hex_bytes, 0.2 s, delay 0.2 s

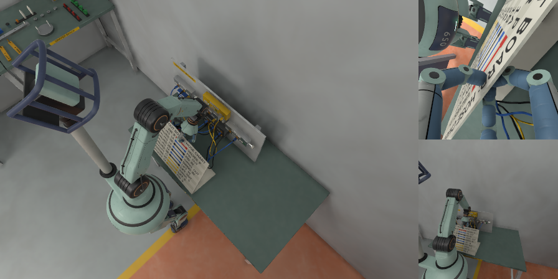R -171 1279 594, -39 86 -33, 66 51 56, 0, tips 0 -10 132, 6 4 132, -5 4 132. Base. Camera 2278, -2 90 43, 100 2 0

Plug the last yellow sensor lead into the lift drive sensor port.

800800800800800800F708007B681C86183582A79F835829800800800
